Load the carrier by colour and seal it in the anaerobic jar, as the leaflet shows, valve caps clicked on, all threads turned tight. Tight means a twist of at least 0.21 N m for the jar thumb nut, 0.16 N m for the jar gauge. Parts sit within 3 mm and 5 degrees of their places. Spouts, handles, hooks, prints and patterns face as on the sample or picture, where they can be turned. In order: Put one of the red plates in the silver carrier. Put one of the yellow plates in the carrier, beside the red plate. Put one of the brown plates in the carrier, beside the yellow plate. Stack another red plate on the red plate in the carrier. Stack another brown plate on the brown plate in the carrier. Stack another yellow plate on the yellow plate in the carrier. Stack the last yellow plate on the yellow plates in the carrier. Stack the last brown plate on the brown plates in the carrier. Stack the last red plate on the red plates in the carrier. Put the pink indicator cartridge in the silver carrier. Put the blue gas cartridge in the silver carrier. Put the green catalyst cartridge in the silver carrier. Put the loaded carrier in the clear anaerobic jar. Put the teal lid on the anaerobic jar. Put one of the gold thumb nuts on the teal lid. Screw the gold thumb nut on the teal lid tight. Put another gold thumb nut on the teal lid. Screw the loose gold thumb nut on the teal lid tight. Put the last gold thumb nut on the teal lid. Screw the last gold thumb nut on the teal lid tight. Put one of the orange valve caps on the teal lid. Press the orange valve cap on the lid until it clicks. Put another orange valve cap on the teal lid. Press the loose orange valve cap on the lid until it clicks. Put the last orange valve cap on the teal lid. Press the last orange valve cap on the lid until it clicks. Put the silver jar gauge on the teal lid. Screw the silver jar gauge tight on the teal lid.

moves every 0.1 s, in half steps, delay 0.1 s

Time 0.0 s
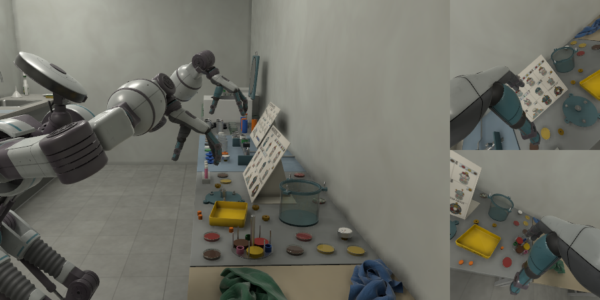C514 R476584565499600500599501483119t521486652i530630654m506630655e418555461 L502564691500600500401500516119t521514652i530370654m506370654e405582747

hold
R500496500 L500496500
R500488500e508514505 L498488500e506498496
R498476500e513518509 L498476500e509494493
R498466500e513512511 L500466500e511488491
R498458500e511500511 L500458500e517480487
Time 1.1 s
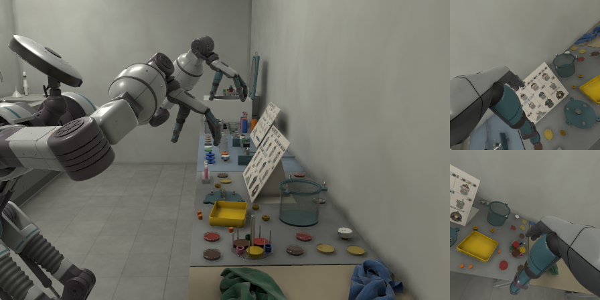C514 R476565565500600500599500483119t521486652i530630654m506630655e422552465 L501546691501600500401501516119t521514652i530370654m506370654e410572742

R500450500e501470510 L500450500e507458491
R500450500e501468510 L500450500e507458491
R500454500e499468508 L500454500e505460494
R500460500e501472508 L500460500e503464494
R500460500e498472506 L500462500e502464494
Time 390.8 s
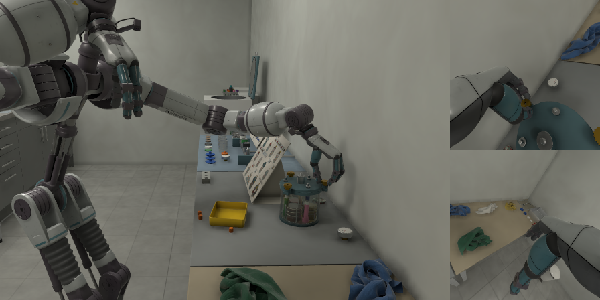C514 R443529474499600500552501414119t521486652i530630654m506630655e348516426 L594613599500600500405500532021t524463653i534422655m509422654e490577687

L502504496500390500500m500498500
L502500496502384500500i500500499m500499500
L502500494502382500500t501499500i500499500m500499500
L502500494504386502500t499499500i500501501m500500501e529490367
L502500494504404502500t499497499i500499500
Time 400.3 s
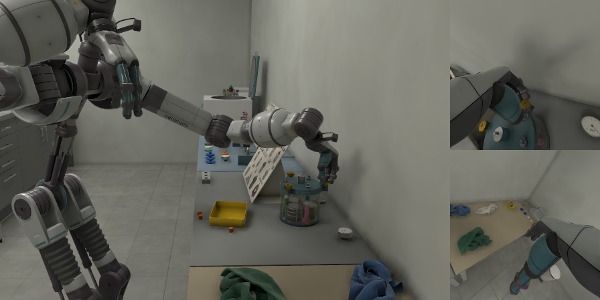C514 R443529474499600500552501414119t521486652i530630654m506630655e348516426 L594613599501600498442499419023t521464653i533421655m509420654e496580655

L500500500502538500500t502486496i499506498e496502545
L498500502502580500500m500507497
L498498504500606500500t501487497
L498500504500616500500e474500629
L498500502498616500500
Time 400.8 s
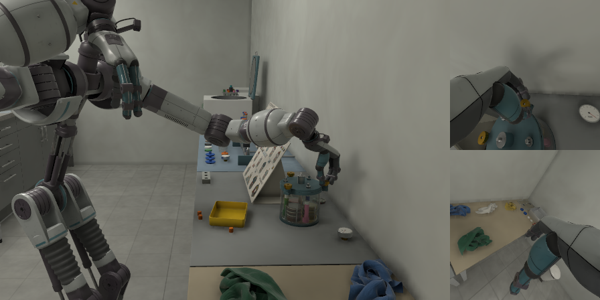C514 R443529474499600501552501414119t521486652i530630654m506630655e348516426 L594613598500600501411500455019t522461653i533423654m509421654e493580672

L500500502498610500500e478480602
L500498502496604500500t500489497i500503499m499505498e487468583
L502498504496590500500t499490497
L502498502496572500500t498491498m500504499
L502498500496530500500t498496499i500501500m501501500
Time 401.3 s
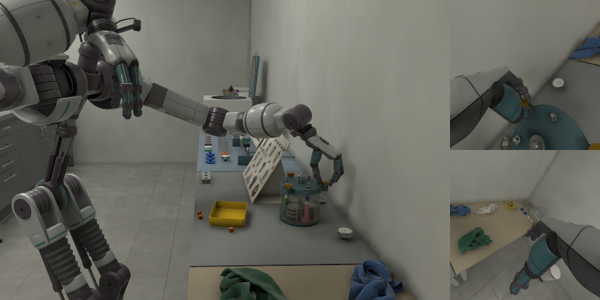C514 R443529474499600501552501414119t521486652i530630654m506630655e348516426 L593613599500600502409499540018t524460653i534422654m508422653e490574690

L502498498496482500500t499500500i499500500m501499500
L502500496498438500500t499501500i499499500m500498500e496532470
L502500496498410500500m500498500
L502502496500394500500t500500499i500499500
L502498498502386500500t501501500i500498500m500498500
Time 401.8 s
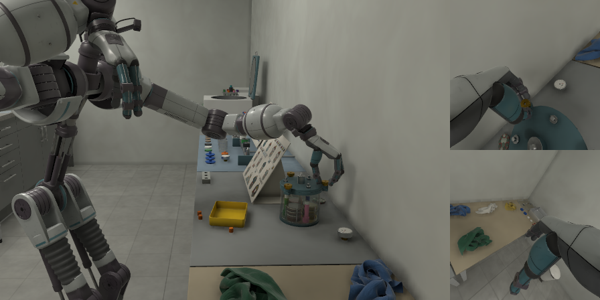C514 R443529474499600500552501414119t521486652i530630654m506630655e348516426 L594613599499600499400499504022t522463653i533421654m509420654e490580681

L502500496502382500500t501500500i500499500m500499500
L502500496502382500500i500501500
L502500496504394500500t499500500i501502501m500503501
L500498496506416502500t499497499i500499500m500501500e519480394
Lt499491498i500502499m500503499
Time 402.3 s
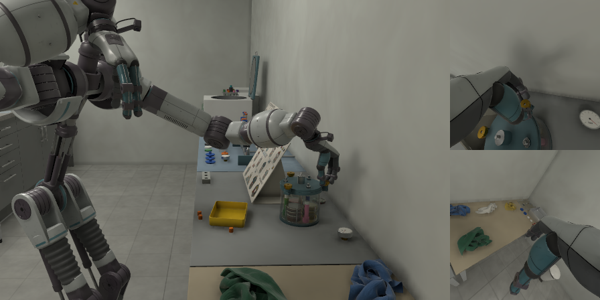C514 R443529474499600500552501414119t521486652i530630654m506630655e349516426 L594613599500600498440499420023t523464653i534421655m509420655e496581652

L498500500504508500500t500485496i499505498m500506497
L498500502502556500500t501486496m500507497
L498500504500592500500t501489497e481510610
L500500504500612500500t499489497i500504499m500507498
L498500504498618500500t497489497
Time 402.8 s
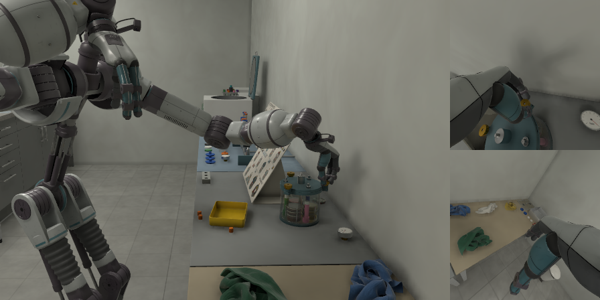C514 R443529474499600501552501415119t521486652i530630654m506630655e348516426 L594613598500600501417500444017t526459652i533422653m509421654e493581668

L498500504498614500500t495489497e475492612
L498500504496608500500t494489497
L500500504496598500500e490468577
L502500504496582500500t492491497i499502500m500504499
L502500504496558500500t494494498i500501500m500503499
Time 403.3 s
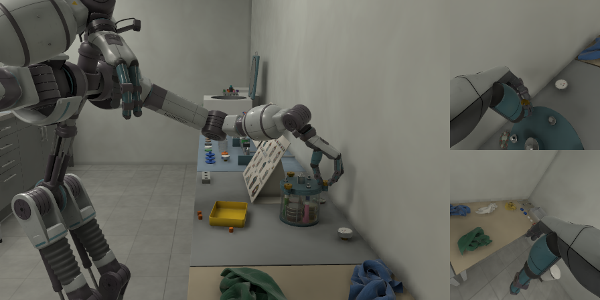C514 R443529474499600501552501414119t521486652i530630654m506630655e348516426 L593613599500600502406499533015t528458652i534424653m509421654e490576688

L502500502496512500500t498498500m500501500
L504500502498472500500t499500500i500499500m500499500
L502500500498456500500t498501500
L502500500500460500500i500498500m500499500e498518480
L502500500500464500500t499501500m500499500
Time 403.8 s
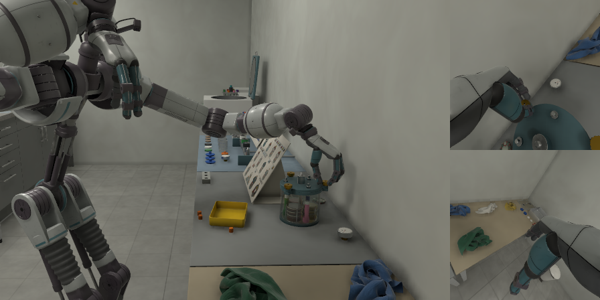C514 R443529474499600501552501414119t521486652i530630654m506630655e349516426 L594613599500600500404500528018t528460653i534422654m508420654e490578687

L502502500500466500500t499502500i500497500m500497500
L500500500500466500500
L500500498502468500500t499501499i500499500m500499500
L500500498502466500500i500501500
L500500498502464500500t499501500i500501500
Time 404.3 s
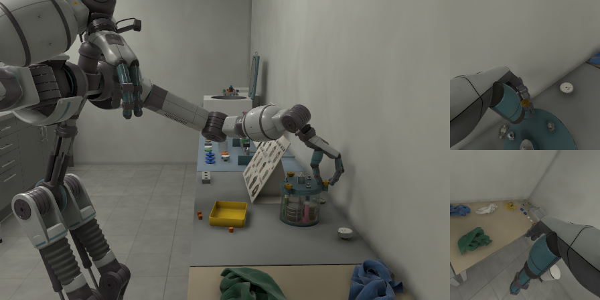C514 R443529474499600500552501414119t521486652i530630654m506630655e349516426 L594613599500600499400500498023t527462653i534420654m508417654e490581681

L500500498500462500500
L500500498500462500500t499501500
L500502498502462500500t497502500i500498500
L500502498502462500500t497503500m501499500e511496461
L502500498502450500500t496502501i500498501
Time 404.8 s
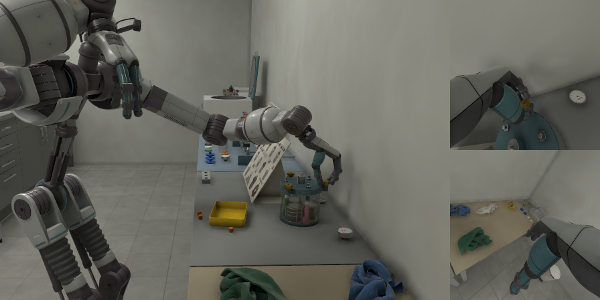C514 R443529474499600500552501414119t521486652i530630654m506630655e349516426 L594613599500600499407500464025t525464653i534420654m508418654e492582672

L504498500500422500500t497497500i500501501m500501500
L502502498500406502500t498499501i500500501
L500502496502414502500t499500500i500503500m500504500e520482396
L500500496504440502500t500499500i500501500m501500500
L500498498504470500500t500493498i500504499m500502499
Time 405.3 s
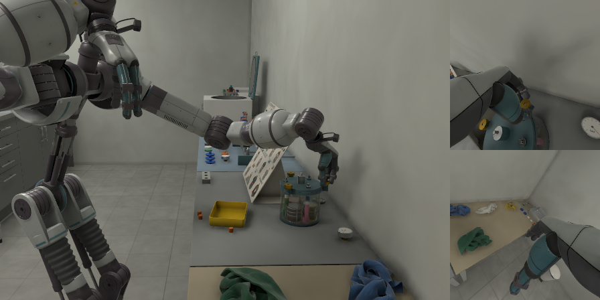C514 R443529474499600500552501414119t521486652i530630654m506630655e348516426 L594613598500600499448499414025t521465653i534420655m509419654e496579650

L498500500t501487497i499506498m500505498
Lt501486496i499507498m499507498
Lt501492498i499504499m500504499
L500500502500506502500t501487496i499506498m500505498
L500500504500520500500t502478493i498510497m500509496
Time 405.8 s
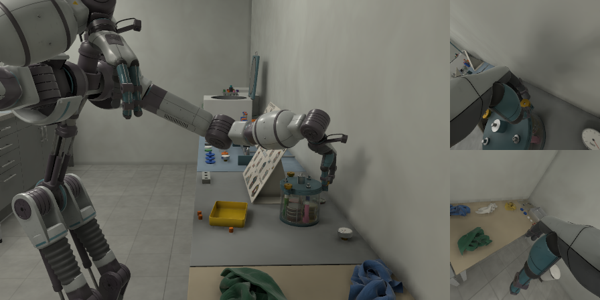C514 R443529474499600500552501414119t521486652i530630654m506630655e348516426 L594613598500600500455500411018t522460652i533422654m509420654e497579649

L500500504500534500500m499510496
L502500504500542500500t502475491i498512496m499511496
L502500504500542500500t501472489i498514496m499512496
L502500504500542500500t500470488i498515495m500511495
L502500504498542500500t498471488
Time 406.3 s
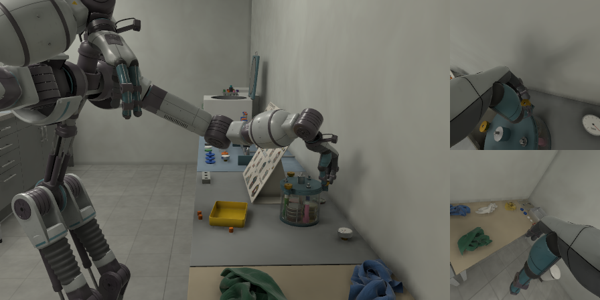C514 R443529474499600501552501414119t521486652i530630654m506630655e348516426 L594613599500600501430500428015t526459652i533423654m508424653e495581660

L502500502498542500500t496471488m501509496e492500555
L502500502498538500500
L502500502500530500500
L502500500500522500500t493471488
L502500500498516500500
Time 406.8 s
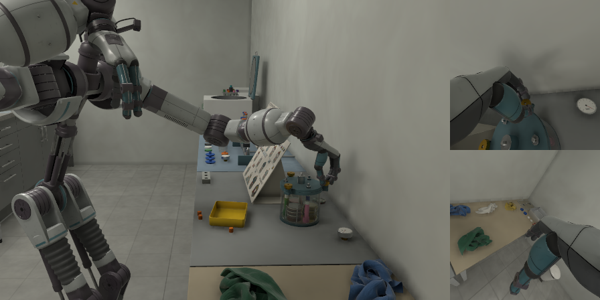C514 R443529474499600501552501414119t521486652i530630654m506630655e348516426 L594613599500600501412500452015t528459652i533423654m508424653e493581669

L502500500498516500500
L500500500500498500500t491471488
hold
hold
Lt491471488
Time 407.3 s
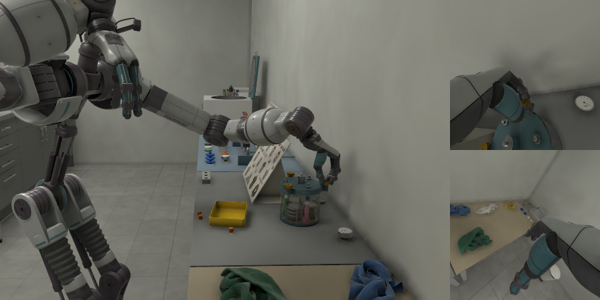C514 R443529474499600500552501414119t521486652i530630654m506630655e348516426 L594613599500600500411500454015t527458652i533423654m508424653e493582669

hold
Lt496479492i499512496m500507497
Lt497493498i500504499m500503499
Lt500501500i500499500m500499500
hold
Lt499500500i499499500m500499500
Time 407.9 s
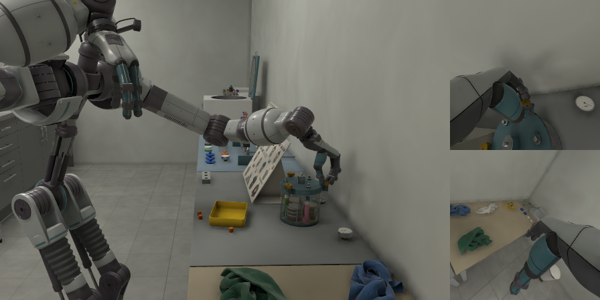C514 R443529474499600500552501414119t521486652i530630654m506630655e348516426 L594613599500600500411500454019t529461653i533421654m508422653e493582669

Lt499500500m500499500
Lt499502500i500497500m500497500
Lt498504500i500495500m500495500
Lm500495500
Lt498504500i500499500m500498500
Lt497503500m501500501
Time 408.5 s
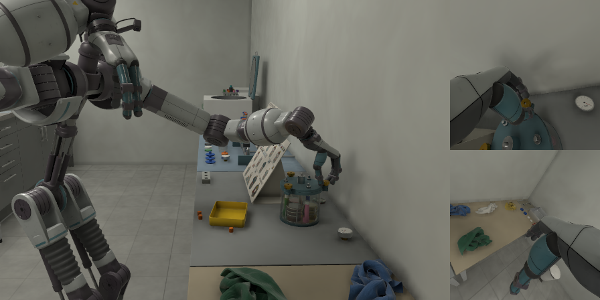C514 R443529474499600500552501414119t521486652i530630654m506630655e348516426 L594613599500600500411500455028t527465653i533416654m508417653e493582669

Lt496503500i501500500m501500501
Lm501499501
Lt497501500
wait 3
L500502498
hold
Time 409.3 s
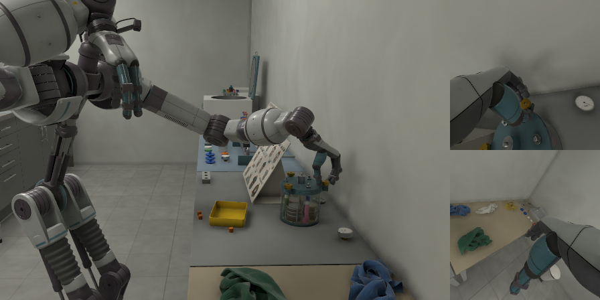C514 R443529474499600500552501414119t521486652i530630654m506630655e348516426 L594613599500600500411500455031t522468653i534416654m509416654e493582669

L500502498
hold
hold
L500484500
L496468498
L481446493500504500500
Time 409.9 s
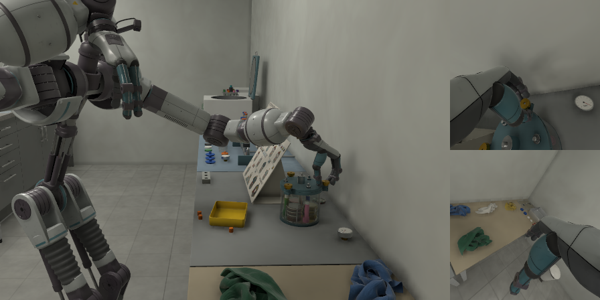C514 R443529474499600500552501414119t521486652i530630654m506630655e348516426 L594612599500600500411500455031t522468653i534416654m509416654e493581669

L463442489500508500500
L436450481500514500500t500498500i500501500m500502500e496494528
L412470475502518500500t500500501m500501500
L397490472502520500500t500499500
L395502468500522502500t500494499i499503499m500503499
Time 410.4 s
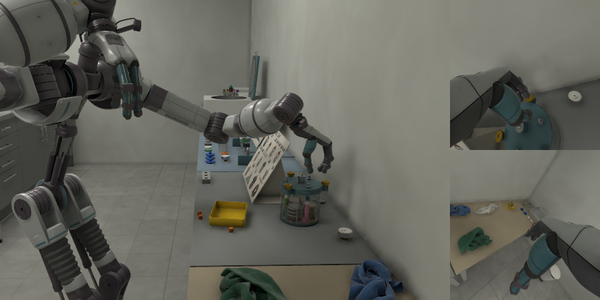C514 R443529474499600501552501414119t521486652i530630654m506630655e348516426 L582601595501600501407501463030t522467653i534417654m509417654e492580674

L395508468500522502500t500499500i500501500m500501500e478524530
L393514467500522502500e478522526
L393520467500520502500t500500501m500501500e476526522
L395524468500520502500t500501500m500500501e475528518
L399536468500520502500i500501500e473530516
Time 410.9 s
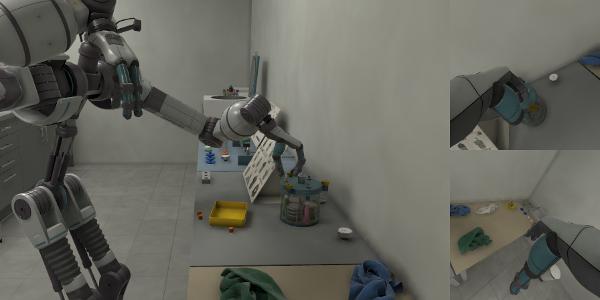C514 R443529474499600501552501414119t521486652i530630654m506630655e348516426 L552603586502600501402502482026t521465653i534418654m509419654e485588683

L403548470500520502500e471534516
L412562473500518502500m500500499e469536517
L418574477500518502500t500499500m500501499
L426578478500516502500
L430582478498514500500
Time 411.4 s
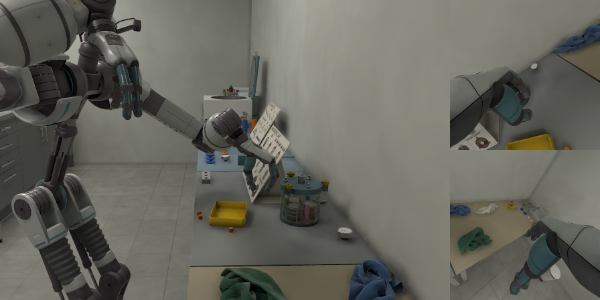C514 R443529474499600501552501414119t521486652i530630654m506630655e348516426 L529617579502600501400502499026t521466653i534419654m509419654e477598687

L430584478498514500500e463536513
L432584479500514500500i500501500e465532513
L438574481500514500500t500498500m500501500e469528509
L444566482500510502500t500494498i499502499m500503499e470526506
L459548487498508502500t500499500i500499500m499500500
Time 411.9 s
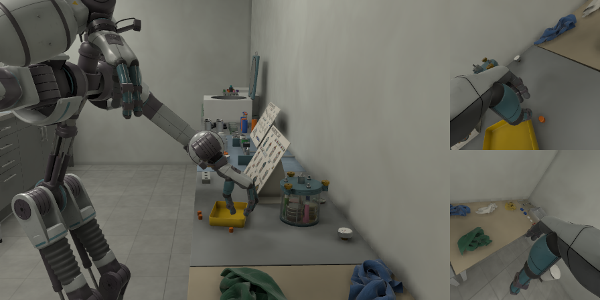C514 R443529474499600501552501414119t521486652i530630654m506630655e348516426 L512638574502600500401502511024t522464653i534420654m509420654e468606689

L473532490498506500500t500502501i500500501m500499501
L488516497t500503501
hold
hold
hold
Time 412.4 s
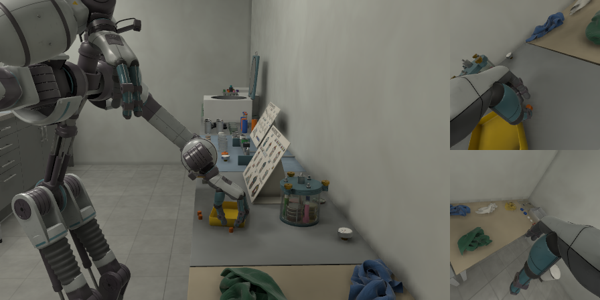C514 R443529474499600500552501414119t521486652i530630654m506630655e348516426 L507644572502600500401502515024t521464653i534420655m509419655e466608690

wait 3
L500508500
L500518502
L500526502
L502526502
L502520500
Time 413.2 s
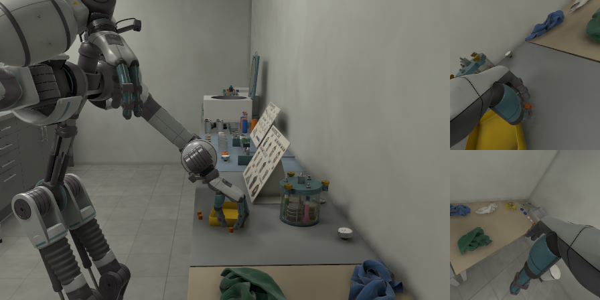C514 R443529474499600501552501414119t521486652i530630654m506630655e348516426 L507647572502600500401502514024t521464653i534420655m509419655e465608690

L500514498
hold
L498504500
hold
hold
L500500500
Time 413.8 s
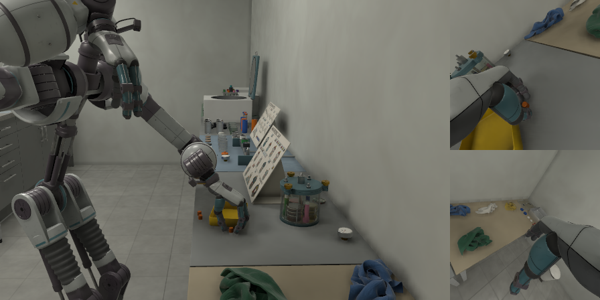C514 R443529474499600500552501414119t521486652i530630654m506630655e348516426 L507650572502600499401502514024t521463653i534420655m509419655e464609690

Lt500500501i500503500m500503500
Lt500496500i500507499m500506499
Lm500506499
Lt500495500i500506500m500506500
Lt500496500i500504500m500505500
Lt500496500i500505500m500505500
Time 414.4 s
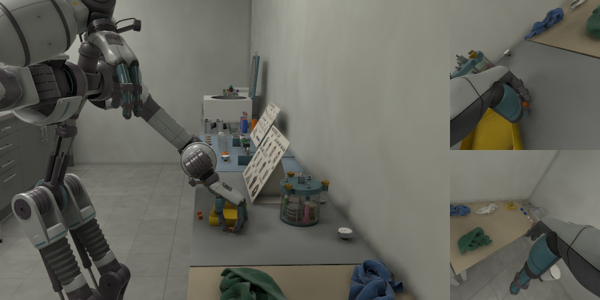C514 R443529474499600500552501414119t521486652i530630654m506630655e348516426 L507650572502600500401502515011t522459653i534428655m509427655e464609690

L502500500t500495500i500505500m500505500
Lt499500500i500505500m500500499
Lt500498500i500501500m500501500
Lt500494498i499501499m499503498
Lt501489497i499502498m499506498
